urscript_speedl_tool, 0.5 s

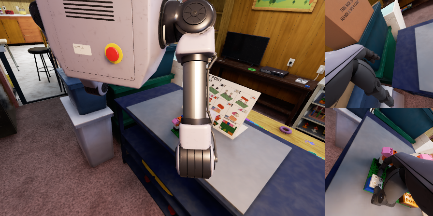R 160 591 662, 0 100 0, -37 0 93, 15, tips 15 25 109, 23 65 110, 5 43 71, -11 40 63, -27 38 57. L -279 290 1018, 0 100 0, -27 0 -96, 96, tips 15 12 123, 26 -105 124, 5 -106 125, -16 -106 122, -40 -102 103. Base. Camera 642, 3 53 84, 100 -5 0

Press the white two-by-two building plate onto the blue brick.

speedl(in_tool([-0.003, 0.001, 0.017, 0.00, 0.00, 0.02]), a=5) # right
rq_move(222) # right
set_thumb([0.000, 0.000, 0.000]) # right
set_index([0.000, 0.000, 0.000]) # right
set_middle([0.000, 0.000, 0.000]) # right
set_ring([0.000, 0.000, 0.000]) # right
set_little([0.000, 0.000, 0.000]) # right
speedl(in_tool([0.000, 0.000, 0.000, 0.00, 0.00, 0.00]), a=5) # left
rq_move(0) # left
set_thumb([0.000, 0.000, 0.000]) # left
set_index([0.000, 0.000, 0.000]) # left
set_middle([0.000, 0.000, 0.000]) # left
set_ring([0.000, 0.000, 0.000]) # left
set_little([0.000, 0.000, 0.000]) # left
set_base([0.000, 0.000, 0.000])
